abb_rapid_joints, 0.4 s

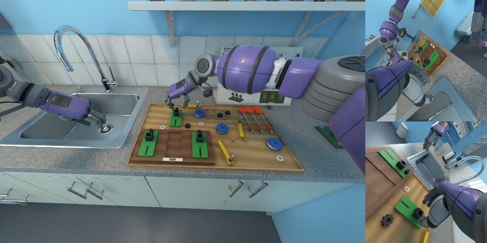R joints 118 20 -100 72 112 -45 -52, 609 39 92, 30 0 -95, 0 100 0, 36, tips 15 21 124, 24 73 126, 6 72 125, -10 40 66. L joints 68 80 -37 102 116 -70 -82, 460 333 117, 34 0 -94, -1 100 -1, 33, tips 15 -23 124, 24 -71 126, 7 -71 125, -10 -40 66. Torso joints 445. Base. Head 2 44. Camera 163 3 423, 72 3 -69, 4 -100 0
T_ROB_R: MoveAbsJ [118.3,19.8,-99.9,72.0,111.6,-45.0,-51.9], vmax, fine, tool0;
T_ROB_R: g_MoveTo 36.4;
T_ROB_R: Set_thumb [15.5,21.2,124.4];
T_ROB_R: Set_index [24.1,72.7,125.8];
T_ROB_R: Set_middle [6.5,72.4,125.5];
T_ROB_R: Set_ring [-10.0,40.3,66.0];
T_ROB_L: MoveAbsJ [67.5,80.5,-36.6,102.0,116.0,-70.0,-81.6], vmax, fine, tool0;
T_ROB_L: g_MoveTo 33.1;
T_ROB_L: Set_thumb [15.1,-23.0,124.2];
T_ROB_L: Set_index [23.9,-71.0,125.8];
T_ROB_L: Set_middle [6.5,-71.1,125.3];
T_ROB_L: Set_ring [-9.9,-39.9,65.7];
Set_torso [445.2];
Set_base [0.0,0.0,0.0];
Set_head [2.0,43.9];

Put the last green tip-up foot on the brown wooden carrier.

T_ROB_R: MoveAbsJ [116.4,16.5,-102.2,67.8,110.1,-39.3,-54.1], vmax, fine, tool0;
T_ROB_R: g_MoveTo 36.2;
T_ROB_R: Set_thumb [15.6,21.0,124.4];
T_ROB_R: Set_middle [6.5,72.5,125.4];
T_ROB_R: Set_ring [-10.0,40.3,65.3];
T_ROB_L: MoveAbsJ [67.7,80.6,-36.5,102.1,116.2,-70.1,-81.6], vmax, fine, tool0;
T_ROB_L: g_MoveTo 32.9;
T_ROB_L: Set_thumb [15.3,-23.5,124.3];
T_ROB_L: Set_index [23.9,-70.2,125.8];
T_ROB_L: Set_middle [6.5,-71.1,125.2];
T_ROB_L: Set_ring [-9.9,-40.6,65.1];
Set_torso [444.1];
Set_base [0.0,-0.1,0.0];
